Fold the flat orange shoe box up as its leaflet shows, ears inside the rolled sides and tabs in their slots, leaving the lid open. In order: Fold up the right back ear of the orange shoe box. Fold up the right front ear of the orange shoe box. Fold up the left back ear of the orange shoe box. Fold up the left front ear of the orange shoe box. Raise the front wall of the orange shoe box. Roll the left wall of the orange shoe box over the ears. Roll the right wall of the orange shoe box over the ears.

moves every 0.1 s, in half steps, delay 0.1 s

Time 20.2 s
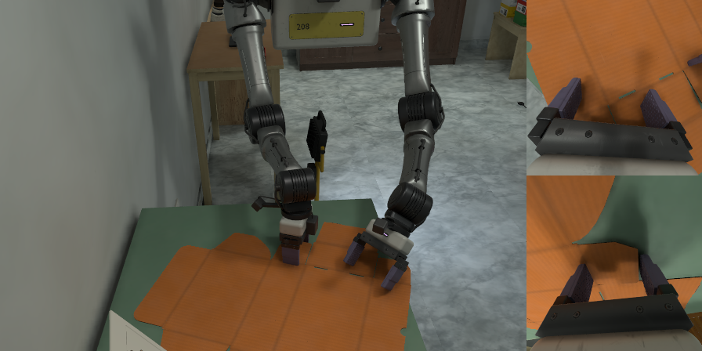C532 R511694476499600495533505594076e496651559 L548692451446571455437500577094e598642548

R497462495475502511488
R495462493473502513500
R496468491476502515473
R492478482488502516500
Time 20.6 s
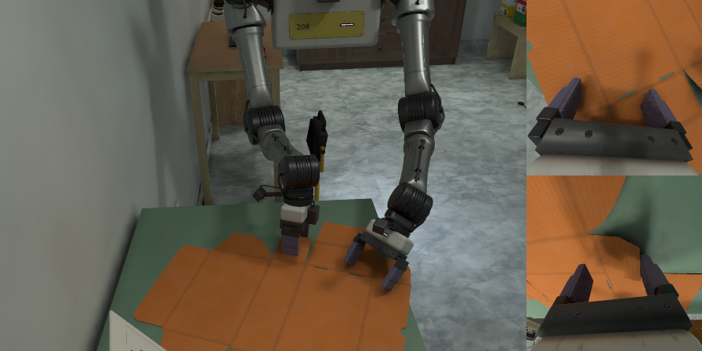C532 R511687475491597479533523592068e496654564 L548692451445571455437500577094e598642548

R488488471505504513472
R486500470523506509500
R488510479535504507471
R491518492540504506500
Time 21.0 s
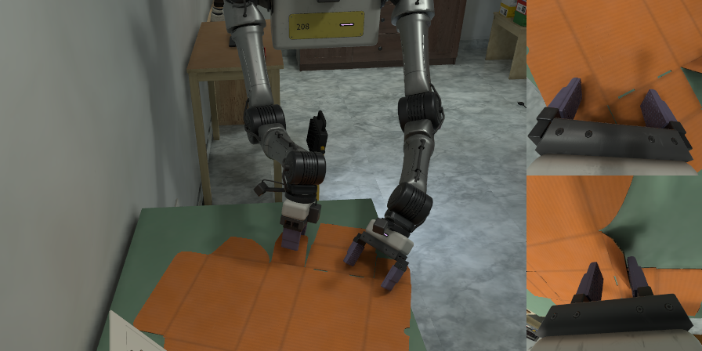C532 R509685470483597486533519592031e497647553 L548692451445571455436500577094e598642548

R497510504536502503500
R500506510524500501500
R498504508510500500500
hold
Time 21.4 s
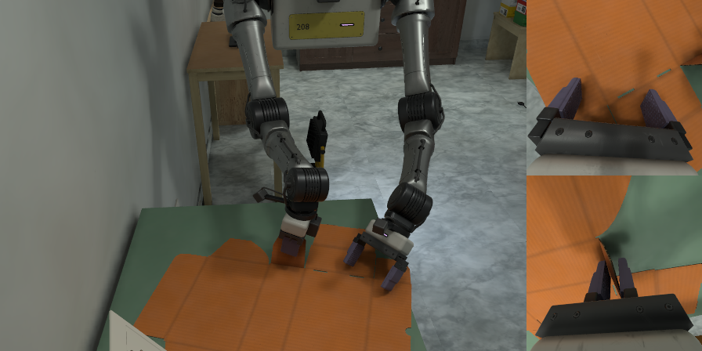C532 R508687469480598507533500594016e498640546 L548692451445571455436500577094e598642548

R499502504500500500484
hold
hold
hold
hold
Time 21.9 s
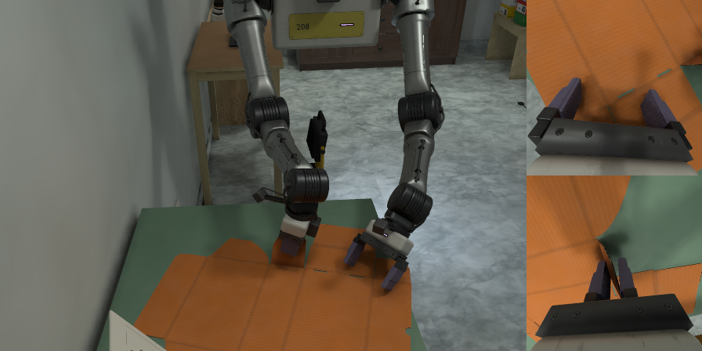C532 R508687469480598507533500594014e498640546 L548692451445571455437500577094e598642548

hold
hold
hold
hold
hold
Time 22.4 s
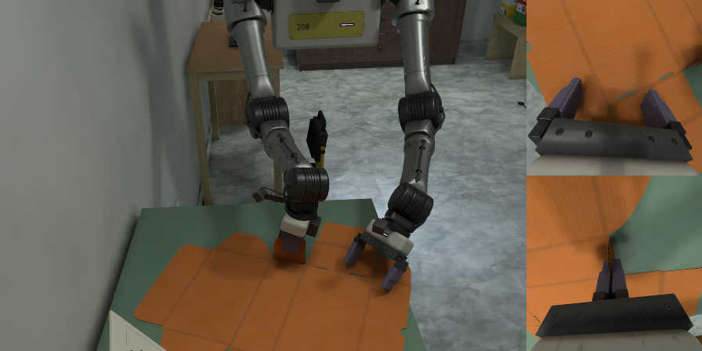C532 R508686469480598506533501594001e498640546 L548692451445571456438500578094e598642548

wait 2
L502496509
L502474511
R497508514502492500500 L500450512500502498500
R492508517502480500500 L500440518500506498500e531506510
R487508522502466500500 L496460546501516494500e538516522
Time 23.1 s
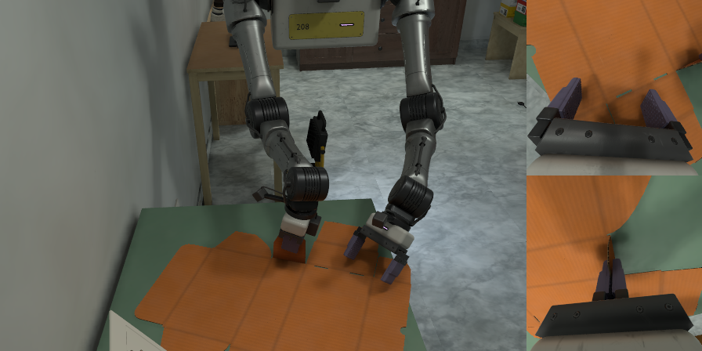C532 R508686470480598505530501596001e497642548 L548685453445572457439500579094e602643550

R484508527502456500500 L497488575504524493500e542526535
R484508529502452500500e463534531 L493506591504528491500e539530541
R482508527502452500500e457528528 L493506593504530491500
R483508523502450500500 L493506591504532493500
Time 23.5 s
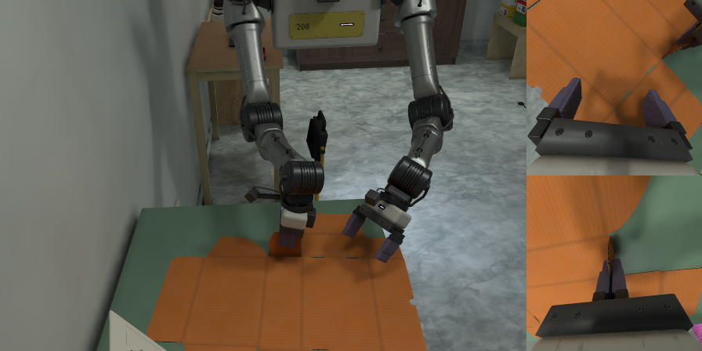C532 R505686474479598499500501600001e490648554 L548682468444576467452502588094e610649557

R483508521502450500500 L495506591506532493500
R484508519502450500500 L495506591506530491500
R482508517502452500500 L495504591504530491500
R482508517502452500500 L495504591504532491500
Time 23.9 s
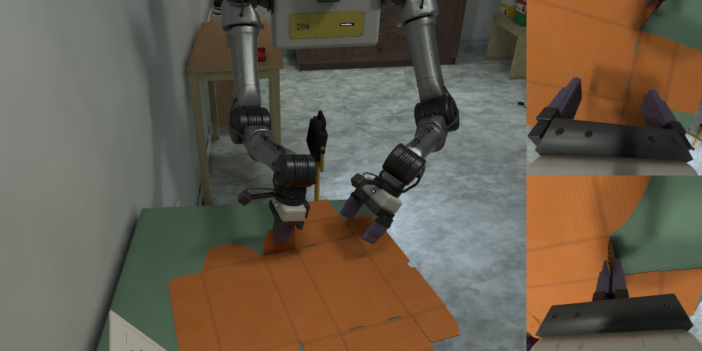C532 R502686478481598492465501594001e483652558 L547683486443580482472502596094e617653565

R483508515502452500500 L495506591504532493500
R483508513502450500500 L495506591504530493500e532506525
R483508511500450500500 L496506587504528493500
R484508509500450500500 L499502555503518495500
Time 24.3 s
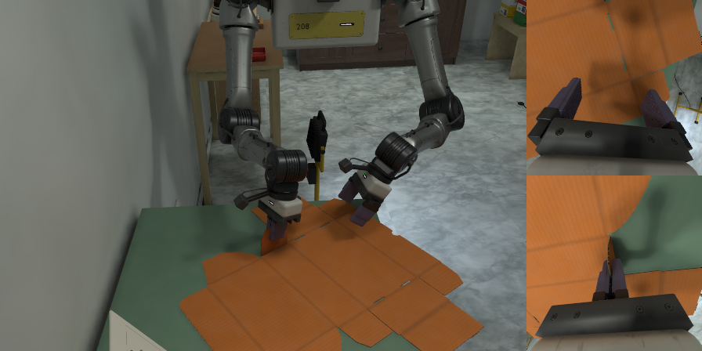C532 R499686480484598486436500577001e474653562 L546684504446584495493501600094e623654570

R484508509502450500500
R482508507502450502500
R485508505502450502500
R485508505500452500500
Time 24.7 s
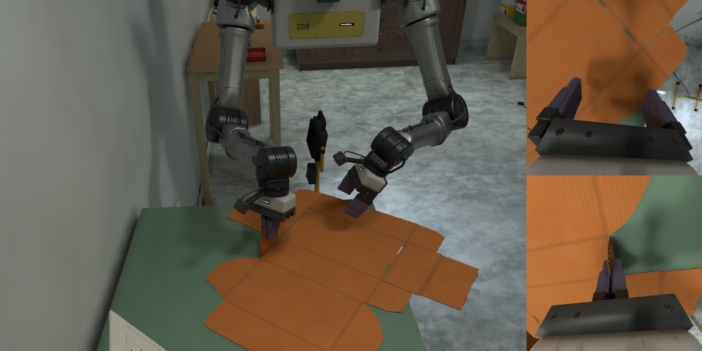C532 R496686481490598482413500550001e466653564 L546684509447585499498500600094e624654571

R484508507500452500500
R483508505500450502500
R485508503500452502500e457488499 L500506502
R485508503500460502500 L500524502
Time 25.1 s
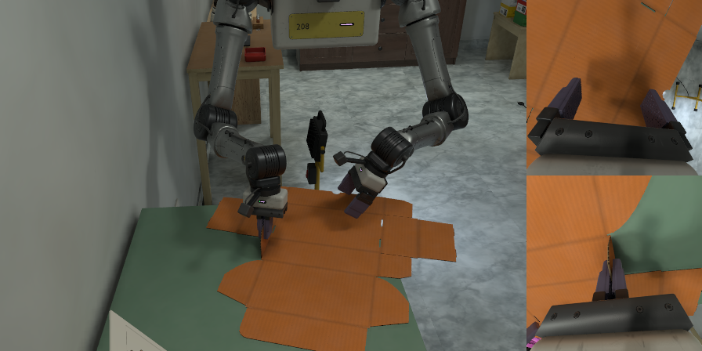C532 R493686482497598479402501517001e458651564 L546684509447585499498500600094e624654571

R487508503500470502500 L499546504
R491508502500482502500 L498556508
R497508504 L500554510
L500534508
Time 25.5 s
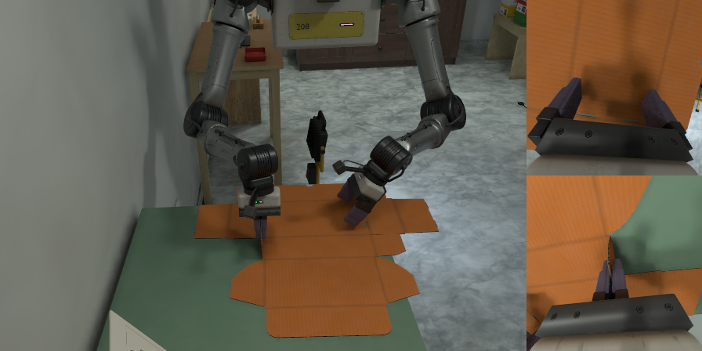C532 R491686482501598479400501500001e455650564 L546693509447585499498500600094e622656573

L501524506500500498500
hold
hold
R497506504500500500519
hold
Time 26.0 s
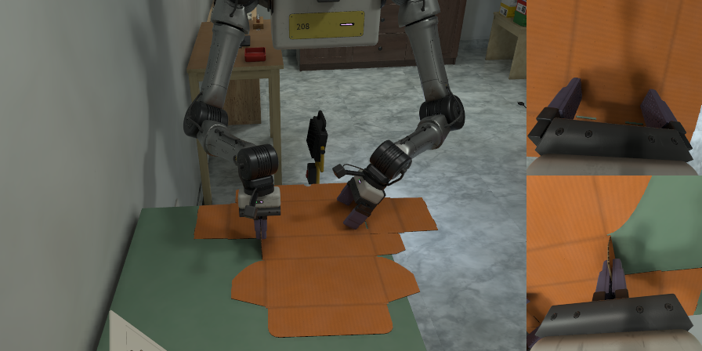C532 R491686482501598479400501500001e455650564 L546693509446584499498500600094e622656573

R499504504
R499500504500500500529
R509492506496500491500
R519480506492500478536
